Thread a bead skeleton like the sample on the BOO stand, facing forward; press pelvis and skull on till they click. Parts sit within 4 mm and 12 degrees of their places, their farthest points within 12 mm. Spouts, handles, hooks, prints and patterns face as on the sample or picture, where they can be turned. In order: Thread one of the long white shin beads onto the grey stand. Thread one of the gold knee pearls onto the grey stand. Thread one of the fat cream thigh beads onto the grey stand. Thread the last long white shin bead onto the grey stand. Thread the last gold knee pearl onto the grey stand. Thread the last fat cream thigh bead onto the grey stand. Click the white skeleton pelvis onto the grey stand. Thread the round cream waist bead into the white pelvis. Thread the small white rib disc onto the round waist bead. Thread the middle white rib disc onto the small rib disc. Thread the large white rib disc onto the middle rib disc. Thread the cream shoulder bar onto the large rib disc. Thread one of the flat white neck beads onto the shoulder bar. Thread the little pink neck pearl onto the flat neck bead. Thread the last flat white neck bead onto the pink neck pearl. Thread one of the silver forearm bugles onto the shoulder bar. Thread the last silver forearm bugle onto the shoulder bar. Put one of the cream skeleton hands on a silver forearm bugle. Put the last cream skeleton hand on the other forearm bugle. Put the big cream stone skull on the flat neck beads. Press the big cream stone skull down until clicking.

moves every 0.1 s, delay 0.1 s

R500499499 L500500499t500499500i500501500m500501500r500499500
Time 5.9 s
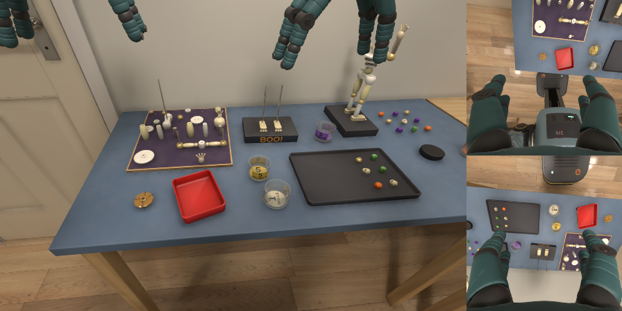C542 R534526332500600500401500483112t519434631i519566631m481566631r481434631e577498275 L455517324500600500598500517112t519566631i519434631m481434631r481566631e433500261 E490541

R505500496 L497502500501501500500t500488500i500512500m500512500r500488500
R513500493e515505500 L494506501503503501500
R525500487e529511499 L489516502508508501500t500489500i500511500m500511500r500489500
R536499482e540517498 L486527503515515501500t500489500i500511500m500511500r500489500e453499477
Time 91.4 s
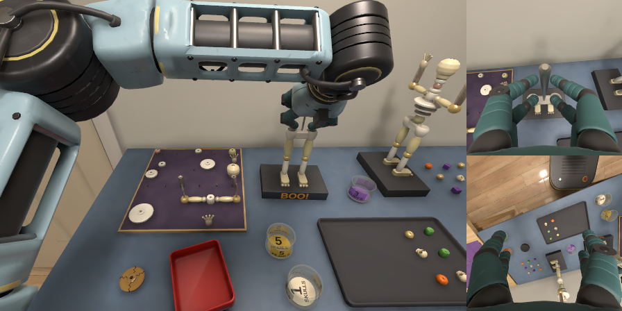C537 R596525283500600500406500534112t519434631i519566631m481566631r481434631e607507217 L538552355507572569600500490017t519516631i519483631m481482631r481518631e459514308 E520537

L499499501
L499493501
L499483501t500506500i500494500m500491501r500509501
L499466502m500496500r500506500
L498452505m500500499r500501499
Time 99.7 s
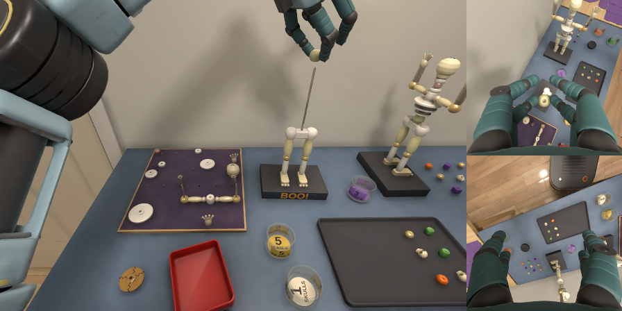C537 R596525283500600500406500534112t519434631i519566631m481566631r481434631e607507217 L540519354553581525543500410015t519515631i519484631m481484631r481516631e454514309 E520537

hold
Lm500506498
Lr500493498
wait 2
L498500499
hold
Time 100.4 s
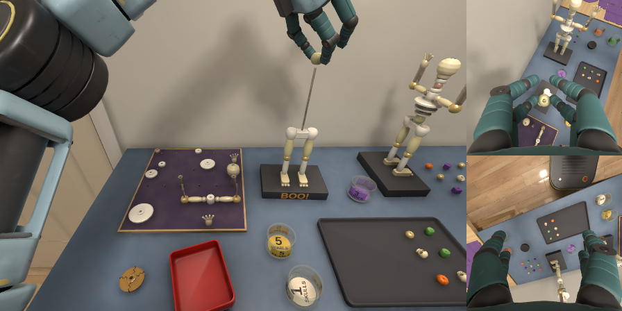C537 R596525283500600500406500534112t519434631i519566631m481566631r481434631e607507217 L541519354553581525542500409015t519515631i519484631m481484632r481516631e453515310 E520537

hold
Lm500507497
hold
Lr500493498
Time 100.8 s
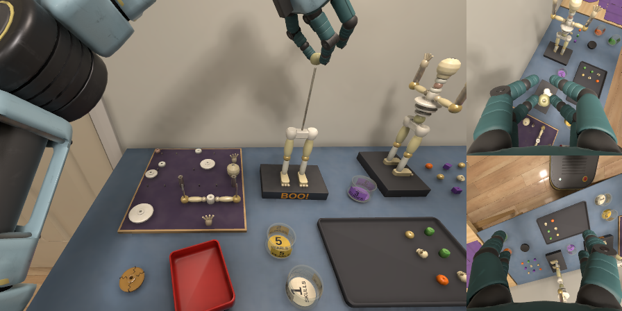C537 R596525283500600500406500534112t519434631i519566631m481566631r481434631e607507217 L541520354553581525542500409015t519515631i519484631m481484631r481516631e453515310 E520537

hold
hold
L499500500
L500501500r500492498
L500503500
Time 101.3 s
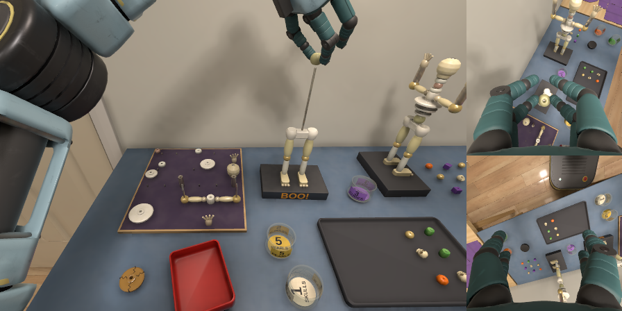C537 R596525283500600500406500534112t519434631i519566631m481566631r481434631e607507217 L541520354553581525542500409015t519515631i519484631m481484631r481516631e453515310 E520537

L500505500
L499506500
L499507499
L499507499r500492497
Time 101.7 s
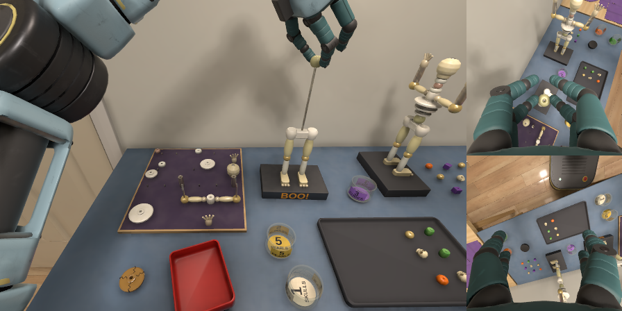C537 R596525283500600500406500534112t519434631i519566631m481566631r481434631e607507217 L541521354553581525542500409015t519515631i519484631m481484631r481516632e453515310 E520537

hold
Lm500508498
hold
hold
